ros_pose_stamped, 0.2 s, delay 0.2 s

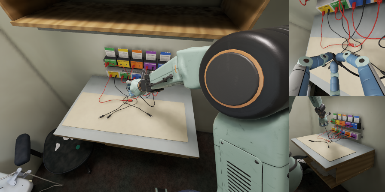R 513 365 1038, 45 53 -72, -28 -68 -68, 11, tips 0 -19 147, 11 -1 143, -10 -1 143. Base. Head 8 50. Camera 46 221 1555, 64 9 -77, 14 -99 0
pose: {position: {x: 0.5134, y: 0.3648, z: 1.0377}, orientation: {x: -0.902, y: 0.215, z: -0.167, w: 0.335}}
gripper: {position: 0.0108}
thumb: {thumb_x: 0.0000, thumb_y: -0.0193, thumb_z: 0.1468}
index: {index_x: 0.0113, index_y: -0.0007, index_z: 0.1433}
middle: {middle_x: -0.0095, middle_y: -0.0013, middle_z: 0.1425}
base: {forward: 0.0000, left: 0.0000, turn_left: 0.000}
head: {pan: 0.141, tilt: 0.871}

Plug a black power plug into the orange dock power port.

pose: {position: {x: 0.5691, y: 0.3636, z: 1.0406}, orientation: {x: -0.856, y: 0.355, z: -0.218, w: 0.305}}
gripper: {position: 0.0098}
index: {index_x: -0.0087, index_y: -0.0029, index_z: 0.1316}
middle: {middle_x: 0.0096, middle_y: -0.0025, middle_z: 0.1323}
